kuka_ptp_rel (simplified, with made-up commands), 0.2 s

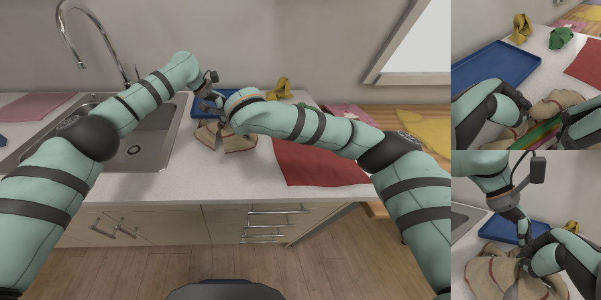R joints 88 39 -57 109 69 -105 142, 581 12 1002, 29 43 -86, 93 -33 15, 0, tips 11 40 102, 19 44 105, 3 46 105. L joints 96 29 -57 48 124 -86 50, 646 -5 971, -46 -37 -81, -86 41 30, 0, tips 6 -42 101, 17 -38 103, 4 -49 107. Torso joints 178. Base. Head 0 35. Camera 192 0 1293, 68 0 -73, 0 -100 0

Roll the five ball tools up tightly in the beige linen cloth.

R: PTP_REL {A1 0.12, A2 -0.09, A3 0.21, A4 -1.06, A5 -0.22, A6 0.83, A7 -1.12}
L: PTP_REL {A1 0.19, A2 -0.10, A3 0.11, A4 -0.46, A5 0.15, A6 -0.27, A7 -0.15}
